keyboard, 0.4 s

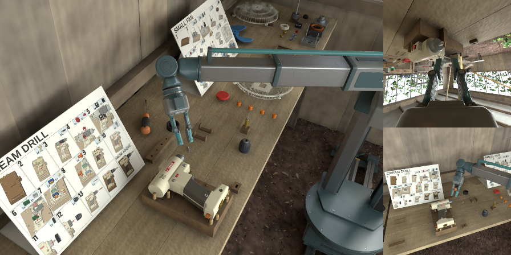R 17 788 813, 28 69 -67, 92 -1 38, 21. Base. Camera 920, 3 67 74, 100 -5 0

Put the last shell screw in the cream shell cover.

> d9 f46 w57 i29 e1 j12
